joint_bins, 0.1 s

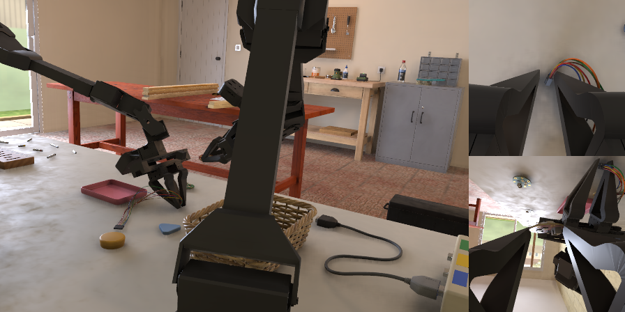R joints 26 32 86 68 62 -118, 459 -85 110, -13 85 -51, -96 -23 -15, 34. L joints 54 46 65 19 44 142, 392 -64 12, 7 -49 -87, -99 -15 0, 15. Camera -191 -655 317, 77 59 -23, 62 -78 6

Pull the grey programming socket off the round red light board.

128 128 128 128 128 128 91 128 128 128 128 128 128 58
